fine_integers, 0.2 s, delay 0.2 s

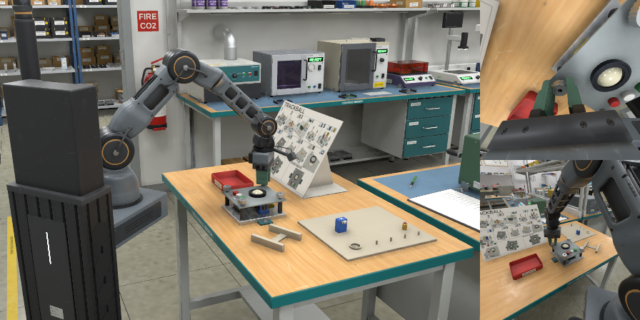R 410 -337 87, 0 0 -100, -99 -17 0, 23. Base. Camera -1088 -962 666, 86 41 -30, 43 -90 0
40987,-33700,8657,-23991,20250,-70,2314,0,0,0

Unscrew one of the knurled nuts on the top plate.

41042,-33787,8631,-26671,16564,-83,3814,4,0,1
